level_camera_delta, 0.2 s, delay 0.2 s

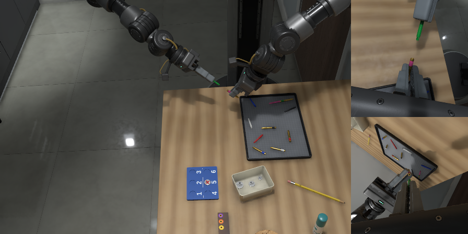R 23 955 991, 76 57 -30, -26 70 67, 4. L 103 1000 960, -49 85 19, 37 1 93, 6. Camera 1106, -8 75 65, 99 10 0

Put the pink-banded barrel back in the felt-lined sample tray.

R500500500500500500496 L551525485488502472494
